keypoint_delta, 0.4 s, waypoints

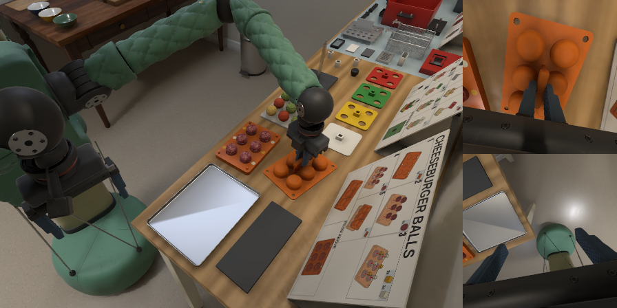R -265 440 264, 0 100 0, -76 0 -65, 110. L 186 670 560, 0 100 1, 60 1 -80, 14. Base. Camera 1579, -3 75 66, 100 4 0

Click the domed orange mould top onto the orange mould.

R500500500500500500500500500 L492461505492499511507499489
